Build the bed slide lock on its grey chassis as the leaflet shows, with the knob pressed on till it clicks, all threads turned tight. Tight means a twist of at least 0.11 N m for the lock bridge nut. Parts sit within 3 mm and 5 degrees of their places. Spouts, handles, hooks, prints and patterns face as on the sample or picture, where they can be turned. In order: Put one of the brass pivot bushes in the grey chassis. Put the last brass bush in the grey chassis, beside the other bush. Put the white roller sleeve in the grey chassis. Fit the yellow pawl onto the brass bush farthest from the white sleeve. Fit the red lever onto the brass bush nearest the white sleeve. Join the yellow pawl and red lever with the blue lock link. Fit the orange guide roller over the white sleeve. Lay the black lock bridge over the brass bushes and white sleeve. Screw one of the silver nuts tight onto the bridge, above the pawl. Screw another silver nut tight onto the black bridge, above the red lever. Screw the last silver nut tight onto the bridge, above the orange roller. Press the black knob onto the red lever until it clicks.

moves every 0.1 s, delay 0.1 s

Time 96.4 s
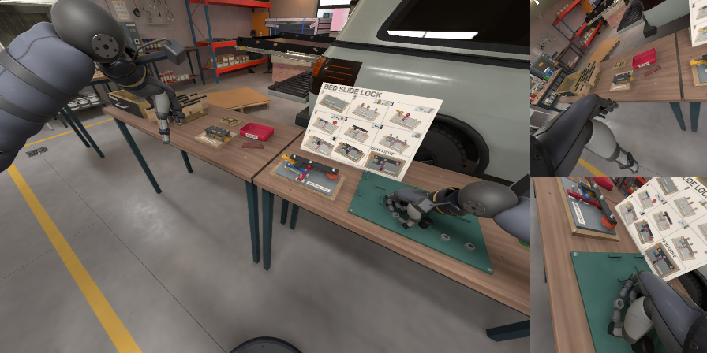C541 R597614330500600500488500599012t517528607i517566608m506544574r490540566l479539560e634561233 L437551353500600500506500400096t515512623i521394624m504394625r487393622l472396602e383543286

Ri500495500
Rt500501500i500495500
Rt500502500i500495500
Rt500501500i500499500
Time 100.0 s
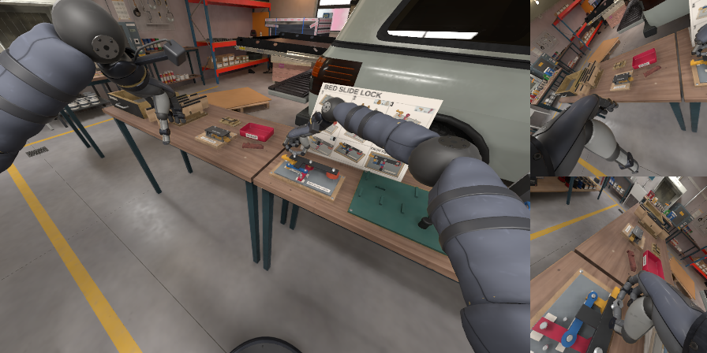C541 R526600396500600500417500556005t518532606i519560608m506545564r490542557l478541552e577548312 L437551353500600500506500400096t515512623i521394624m504394625r487393622l472396602e383543286

R500499500
hold
hold
R501501500
R500503500
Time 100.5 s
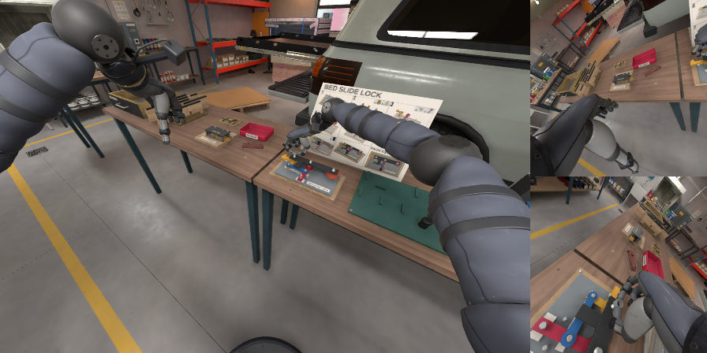C541 R526600396500600500417500556005t518532606i519560608m506545564r490542557l478541552e577548312 L437551353500600500506500400096t515512623i521394624m504394625r487393622l472396602e383543286

R500504500
R500504500
R500503500
R500502500499501500500
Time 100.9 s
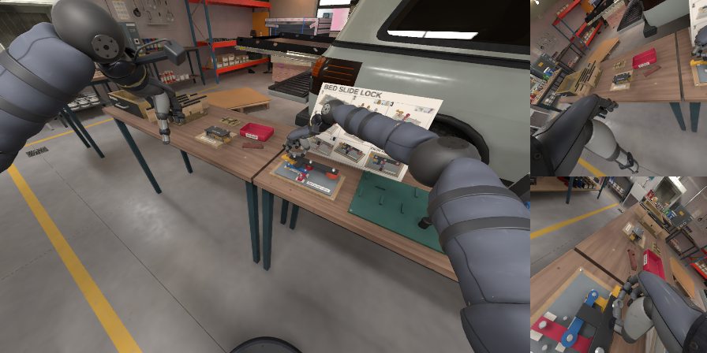C541 R526602396500600500417500556005t518532606i519560608m506545564r490542557l478541552e577549312 L437551353500600500506500400096t515512623i521394624m504394625r487393622l472396602e383543286

R500501500499508500500
R500500500500517500500
R501500499500525500500
R501500499500529500500
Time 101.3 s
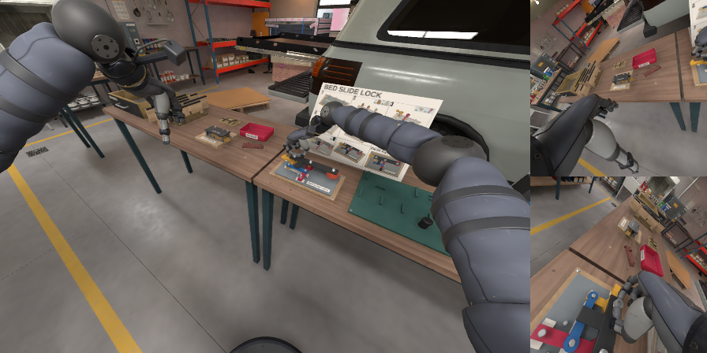C541 R526602396500600499428500569005t518532607i519560608m506545564r490542557l478541552e580545311 L437551353500600500506500400096t515512623i521394624m504394625r487393622l472396602e383543286

R501500499500531500500e500470495
R501499499500531500500
R500499499500528500500e491479498
R500500499500523500500e494493500
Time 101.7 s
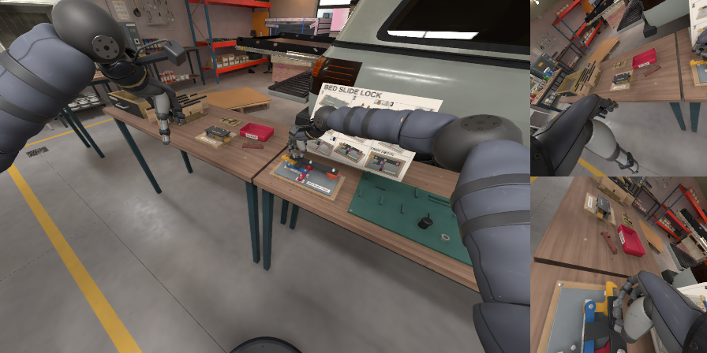C541 R526602396500600499460501592005t518532606i519560608m506545564r490542557l478541552e580536309 L437551353500600500506500400096t515512623i521394624m504394625r487393622l472396602e383543286

R500499499500513500500
hold
hold
hold
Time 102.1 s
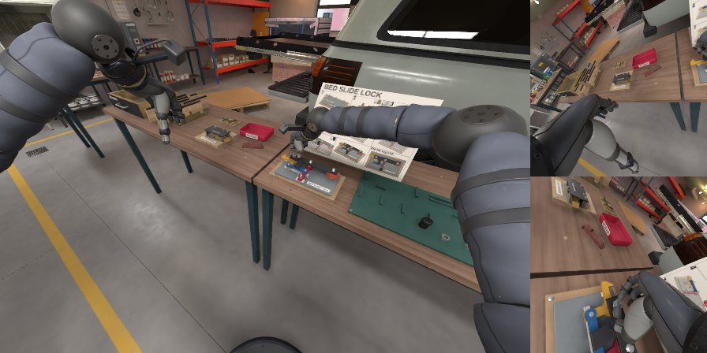C541 R526602396500600500480500598005t518532606i519560608m506545564r490542557l478541552e578534309 L437551353500600500506500400096t515512623i521394624m504394625r487393622l472396602e383543286

hold
R500501499t500502499i500496498
R499502497t500501500i500498500
R494502489t500499500i500501500
R491502483500500500500t500497500i500502500e506495496
R496502489t500495500i500501499e507501497
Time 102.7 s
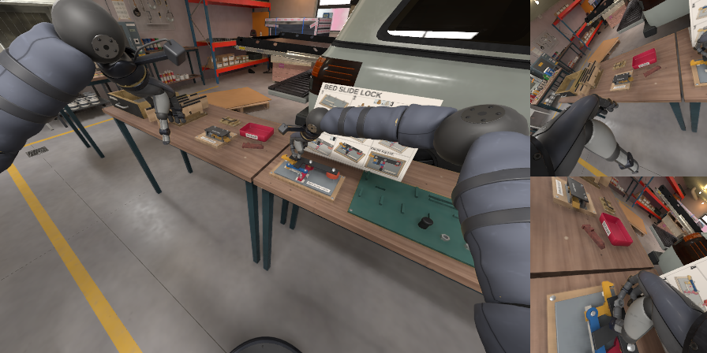C541 R525602394500600500480500598006t518532606i518563609m506545564r490542557l478541552e578533309 L437551353500600500506500400096t515512623i521394624m504394625r487393622l472396602e383543286

R505499501t500495500i500503499e506508500
R511500506t500497500
R515501505
R516501499
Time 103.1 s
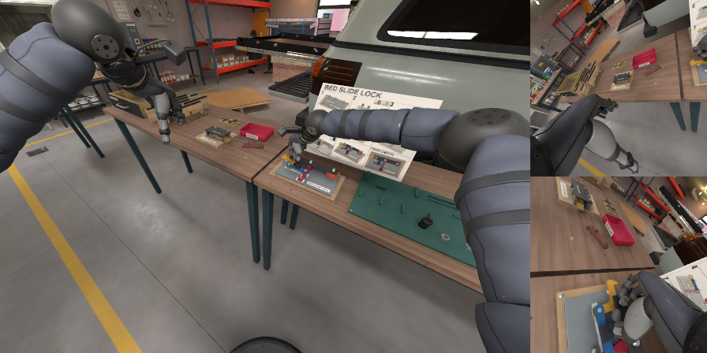C541 R526603393500600500480500598014t518527606i518569608m506545564r490542557l478541552e582535308 L437551353500600500506500400096t515512623i521394624m504394625r487393622l472396602e383543286

R512500497
R504499510i500496499
R495499524i500496499
R491501517i500499500m500499503r500499502l500499502
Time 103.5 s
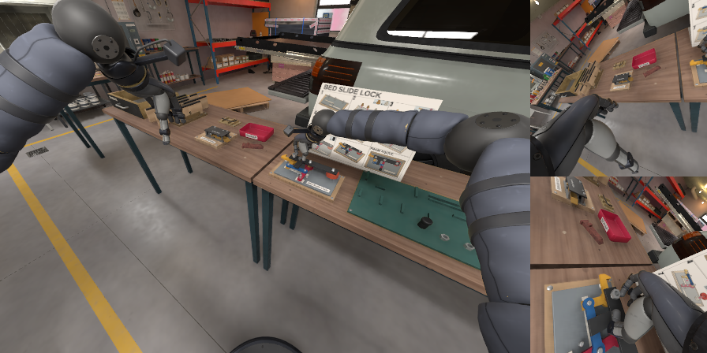C541 R529603397499600500480500598013t518527606i518566608m506545564r490542557l478541552e579538310 L437551353500600500506500400096t515512623i521394624m504394625r487393622l472396602e382543287

R491501501m500500506l501498503
R489499494i500501500m500499506r500497503l501498503
R486499496t502502500r500498503l501499502
R485499501r500500502l500500502
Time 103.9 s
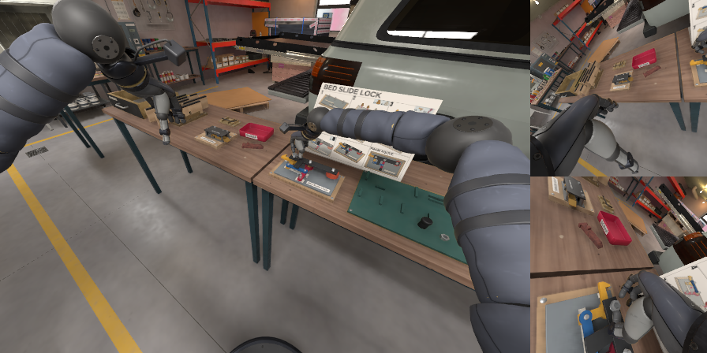C541 R526603398500600500480500598014t516526607i518566608m506544570r490540560l479539554e577538311 L437551353500600500506500400096t515512623i521394624m504394625r487393622l472396602e382543287

R486499503t502502499r500500501
R496500489r500501501e505491496
R505500475r500500501l500500501e518484490
R509499481m500500502r500500502l500500502e515489492
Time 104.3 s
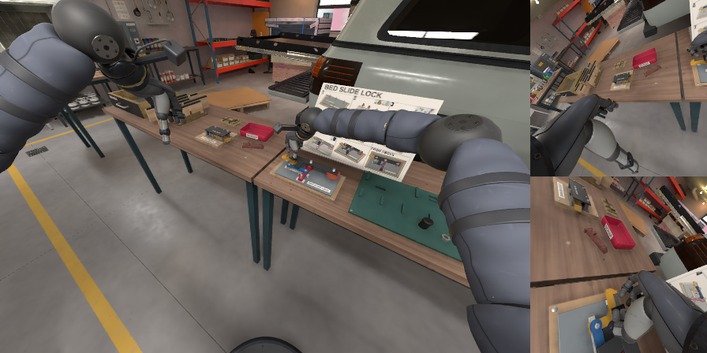C541 R523603394500600500480500598012t518528606i518566608m506543570r490540561l478539556e579535309 L437551353500600500506500400096t515512623i521394624m504394625r487393622l472396602e383543286

R509499498t499500500m500500503r500500502
R510501506i499500500r500500502
R515501506r500500502l501500501
R519501500l501500501 L503500501
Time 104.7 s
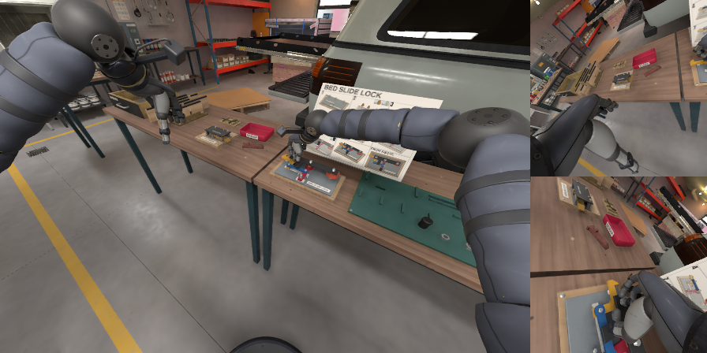C541 R526603393500600500479500598012t517528606i518567608m506543573r490540564l478539558e582535308 L437551353500600500506500400096t515512623i521394624m504394625r487393622l472396602e384543286

R517500497
R507500510i500496499
R495499525
R488501518i500499500r500500501 L496501500
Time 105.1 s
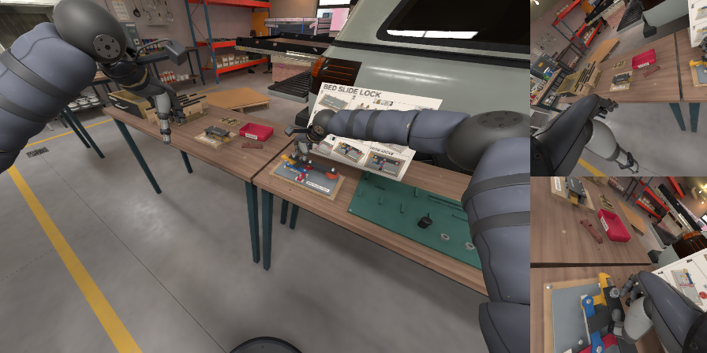C541 R530603395500600500480500598012t517528606i517567608m506543573r490540565l479539559e582536308 L438551353500600500506500400096t515512623i521394624m504394625r487393622l472396602e382543287

R490501502m500500501l500500501
R489499494
R486499494t503500500e492493501
R484500500t504500500e488496503
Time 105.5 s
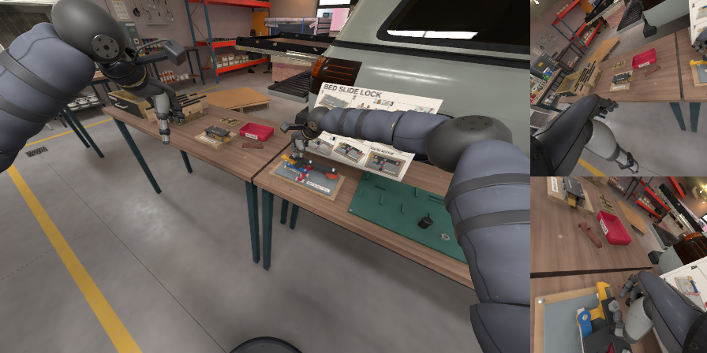C541 R526603398500600500480500598013t515527607i517566608m506543574r490540566l479539559e576537311 L437551353500600500506500400096t515512623i521394624m504394625r487393622l472396602e382543287

R485500503
R494500490t502502499
R505500475
R510498481t499501500
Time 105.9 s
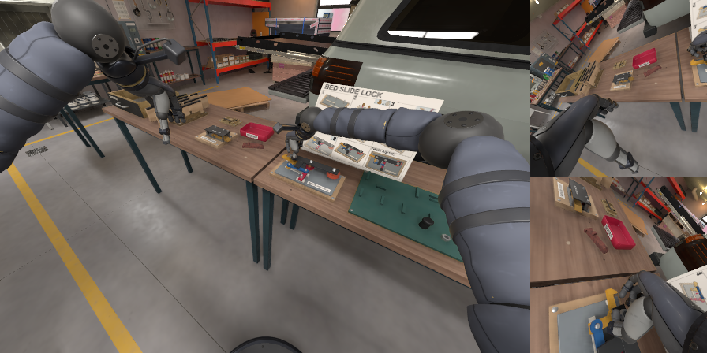C541 R523603396500600500480500598013t519527607i517566608m506543574r490540566l479539560e576536310 L437551353500600500506500400096t515512623i521394624m504394625r487393622l472396602e383543286

R510499497t499500500
R511501506
R516501506
R520501501t499500500i499501500 L503500501
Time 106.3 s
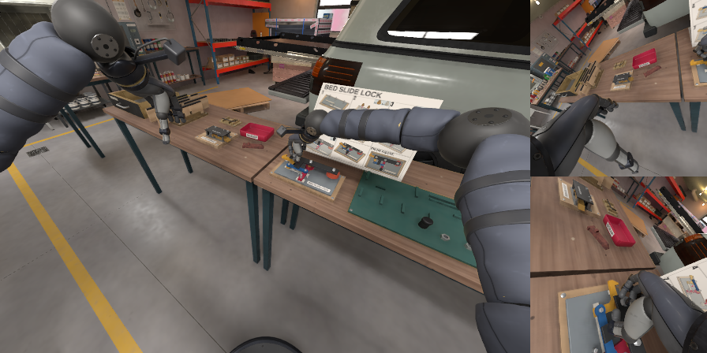C541 R526602393500600500479500598012t518528606i518567608m506543574r490540566l479539560e582535308 L438551353500600500506500400096t515512623i521394624m504394625r487393622l472396602e384543286

R519501498
R507500510i500496499
R494499524e478509511
R488501518i500499500 L495501500
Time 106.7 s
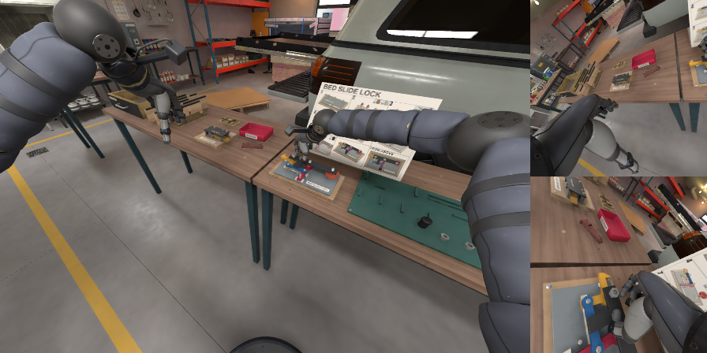C541 R530602397499600500480500598012t517527606i517567608m506543574r490540566l479539560e578537310 L438551353500600500506500400096t515512623i521394624m504394625r487393622l472396602e382543287

R490501502
R490500493t502501500 L501499499
R486499495t504501500
R485499501
